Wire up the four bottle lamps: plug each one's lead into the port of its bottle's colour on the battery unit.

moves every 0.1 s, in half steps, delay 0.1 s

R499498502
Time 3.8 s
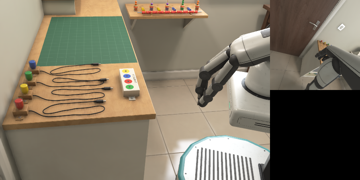C535 R561587360501600501403501525136t521485675i530648677m506649678r482650673l460647646e631505452

B504502500
B515509500
B529517500
B540523500
B545526500
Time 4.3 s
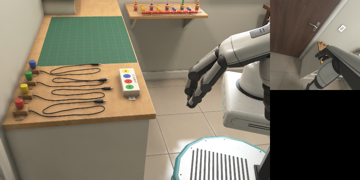C535 R552587357500600501403500525136t521484675i530648677m506649678r482650673l460647646e624505450

B545526500
B540523500
B529516500
R505498504 B515508500
hold
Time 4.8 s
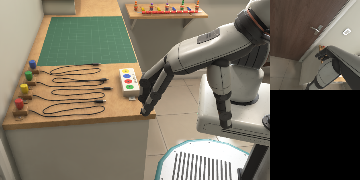C535 R528587351501600501403501525136t521484675i530648677m506649678r482650673l460647646e600505443

hold
hold
hold
hold
hold
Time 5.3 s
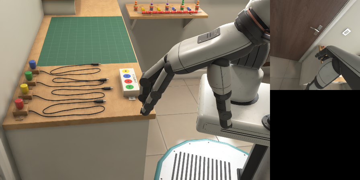C535 R529587351501600501403500525136t521484675i530648677m506649678r482650673l460647646e599505443

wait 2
Ri498500500m500488500r500497501
Ri496500500m500457491r500465500l501486506
Ri493500499m501425462r501423476l505444506
Ri493500499m503430441r503417439l510413476
Rm505459440r504447424l508427440
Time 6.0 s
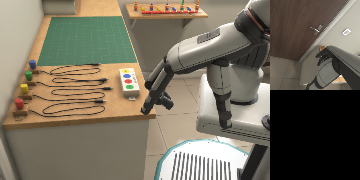C535 R529587351501600501403501525111t521485675i524648677m503586655r482590662l463610655e599505443

Rm503487470r503483447l505464437
Rm500496490l501496462
Rm500499494r500500494l501501490
R494502504499498502500t500503501i500490502m500500494r500500498l501501495
R473508511497490508500t500508501i500484502
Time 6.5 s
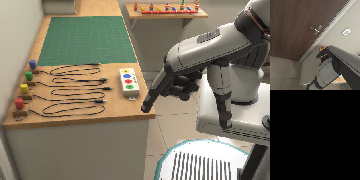C535 R529587351501600501403500525099t521484675i521648676m509561608r486557595l470555588e599505443

R450516521498482512500t500511501i500483501
R443518524497478514500t500511500i500487500
R444518525497476516500t500512500i500488500
R447518524497476516500t500512500i500486500
R447516524496478518500t500513500i500487500
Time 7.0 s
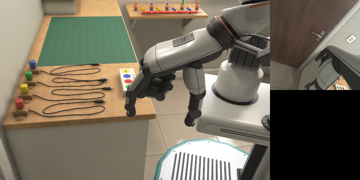C535 R515592356490599498401490507071t522501676i521624678m509562606r486557594l470555585e601505448

R446514525496478518500t500512500i500488492
R445512529498478518500t500512500i501488484
R445510529498478518500t500510498i502488480
R445508529498478516500t500510493i502490486
R447506530498478516500t500510485i502490494
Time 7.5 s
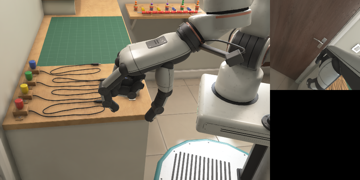C535 R499596362477597493404476486041t522519676i523601659m509562606r486557594l470555585e605505453

R451504531498478516500t500509484i501490499
R454502535499478515500t501507485i501494500
R458502536500478513500t502510492i501495500
R461500537500478511500t502510496i501496500
R465500539499478508500t501509499i500496500
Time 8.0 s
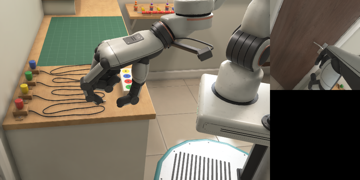C535 R486597370468594486413465466020t523534655i525591657m509562605r486557594l470555585e607506453

R469500540500478506500t501506499
R473496541502478505500
R476492543503480503500t500502500
R480494544504478501500t500502500
R484496545503478499500t500503500
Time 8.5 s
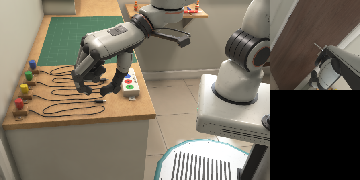C535 R478597380468593481423463447011t525543655i525588657m509562605r486557594l470555585e607505451

R485496548503478497500t500502499i500497499m500500499r500500499
R489494549505478498500t501507497i502491496m500500496r500501496l500501497
R492494552506478496500t500501499i500498499m500501500r499500500l500501500
R493492555506478494500t500500501i500502501m500500502r500500501l500500501
R494494557506478494500i499505502
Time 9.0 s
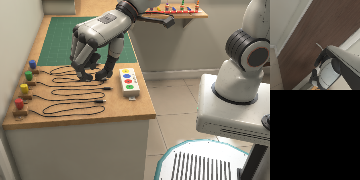C535 R475596393475594479436467430004t525548653i526583655m509562603r486557592l470556584e603505448

R496492558507478492500
R495490562509476493500
R495492562509476493500
R495496562510476491500
R494498564510476491500
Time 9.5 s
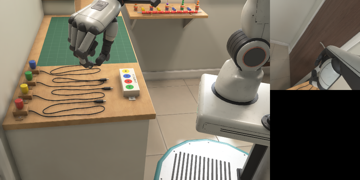C535 R474594409485597481452476416007t525546655i525587656m509561606r486557594l470555585e594505448

R492500563510474491500
R491506561510476491500
R489512560510476491500
R487518559510476491500
R487524561510476491500
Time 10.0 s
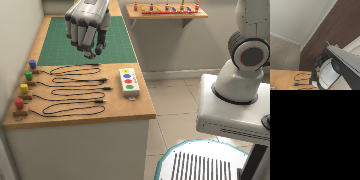C535 R473596427496599487472486405007t525546655i525587656m509561606r486557594l470555585e579508451

R487530559510476491500
R487538559510476491500
R486544557508476490500
R487546555508478490500
R489550554508478490500
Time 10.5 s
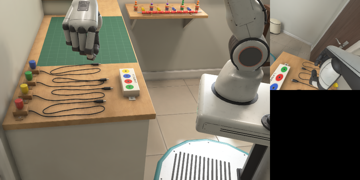C535 R469606444507600495494495400007t525546655i525587656m509561606r486557594l470555585e561515457

R491552554508480490500
R494554553508480490500
R498552548507482492500
R499546540505484493500
R499538534505488493500
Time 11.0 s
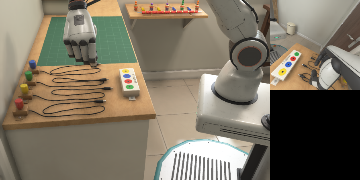C535 R468621458517599502512500401007t525546655i525587656m509561606r486557594l470555585e545526463

R499528527504490495500
R502520520503492497500
R503510510
hold
R502498501500500500500
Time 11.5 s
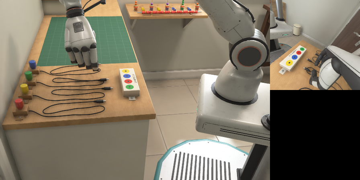C535 R468627464520598505519502402007t525546655i525587656m509561606r486557594l470555585e539533465

hold
hold
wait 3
R504496499
hold
hold
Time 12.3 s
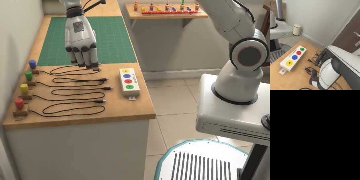C535 R468627464520598505519502402007t525546655i525587656m509561606r486557594l470555585e539533465

R502502501
R509516499500502500500
R518534498
R522550497500504500500
R523556495500506500500
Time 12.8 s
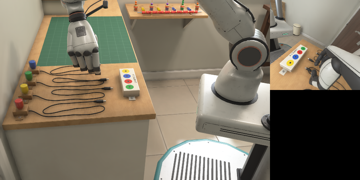C535 R470632463521598505518502402007t525546655i525587656m509561606r486557594l470555585e539532465

R516546497
R507532498
R504520501
R504512501
hold
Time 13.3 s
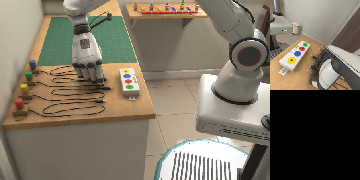C535 R473643463521598505516501401007t525546655i525587656m509561606r486557594l470555585e538533466

hold
R503498499
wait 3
Rt499507500i500495500
R502496501
R502498501t500506500
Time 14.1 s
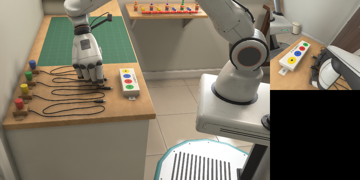C535 R473643463521598505516502401006t525547655i525587656m509561606r486557594l470555585e538533466

Rt500503500i500495500
Ri500495500
R502498501t500502500
Rt500500499i500499499m500501500
Rt501503497i501496497m500501497r500500497l501501497
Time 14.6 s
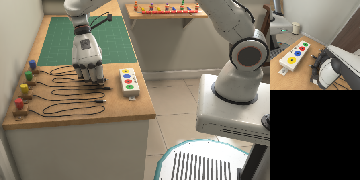C535 R473643463521598505516502401000t524553655i526580657m509561606r486557594l470555585e538533466

R502498501t501507496i501493496m500499495r500500496l501501496
Rt501506497m500500495r500500496
R502496501t501508497i501493497m500500495r500500496l501501496
R500492500499500504500i501492496m500500495r500500496
R500486500497498509500m500500496r500500496l501501497
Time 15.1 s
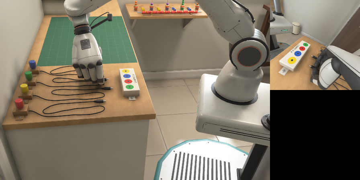C535 R473643463521598505516502401000t524553654i526580656m509562600r486557589l470556581e538533466

R502474501494496517500t501509496m500500496r500501496l500501497
R502460501491496524500m500500496r499501496l500501497
R504450501489496530500i502491496m500500496r499501496l500501497
R508448501488494534500m500500496r499501496l500501497
R510450497488494534500
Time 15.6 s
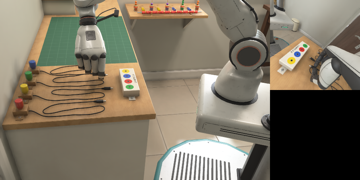C535 R472635463502600499519499402000t524554654i526580656m509562593r486558583l470558575e547525465

R512454491486494533500m500502498r500502498l500501498
R514458486486494533500
R517464483487494531500
R517466481487494531500m500501499r499502499
R521470478486494533500
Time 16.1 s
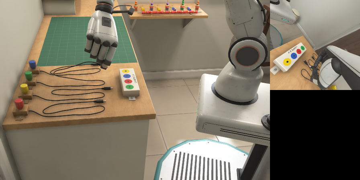C535 R473623459470595487525494403000t524554654i526579657m509564590r486560580l469560573e564514463

R528478474486494533500
R536486470486494533500
R543492469486494533500
R546496467488492534500
R546500467488492534500
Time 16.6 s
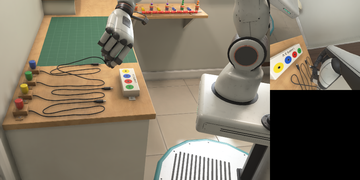C535 R480616451443578474532492406000t524554654i526579657m509564589r485561579l469560572e579509459

R547502470486492533500
R548502479486492533500
R548504490486494533500
R550506497486494533500
R547508500486492533500
